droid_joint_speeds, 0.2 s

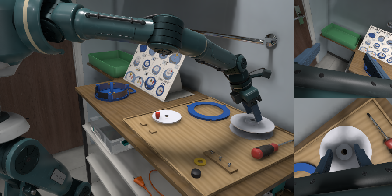R joints 35 86 -62 54 -96 43 40, 340 -800 73, 21 -42 -88, -89 -45 0, 54. L joints 30 82 -2 137 -111 56 36, 450 265 417, 87 -32 -38, -34 -94 -1, 110. Torso joints 383. Base. Camera -541 -697 459, 88 30 -38, 32 -95 0

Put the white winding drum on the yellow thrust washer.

[-0.06, -0.13, -0.03, -0.14, 0.02, -0.12, -0.03, 0.51, -0.02, 0.01, 0.02, 0.00, 0.00, -0.01, 0.00, 0.00, 0.000, 0.000, 0.000, 0.00]
